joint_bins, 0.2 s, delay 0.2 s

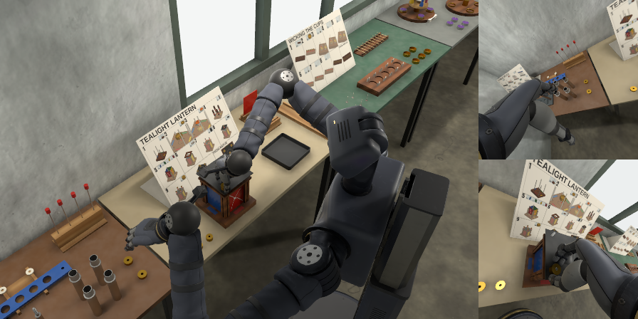R joints 113 14 -106 112 83 -100 138, 465 -45 189, 0 1 -100, 72 -69 0, 27, tips 15 25 125, 24 68 126, 7 68 126, -10 40 66, -22 40 59. L joints 67 63 -18 119 76 -113 38, 443 343 347, 0 0 -100, -100 0 0, 96, tips 15 12 123, 21 -106 124, 4 -106 125, -13 -107 122, -28 -104 102. Torso joints 606. Base. Camera -26 826 1287, 32 -64 -70, -90 -45 0

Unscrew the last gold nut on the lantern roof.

134 116 115 106 161 128 158 73 128 128 128 128 128 128 128 128 128 128 128 128 128 128 128 128 128 128 128 128 128 128 255 128 128 128 128 128 128 128 128 128 128 128 128 128 128 128 128 128 128 128
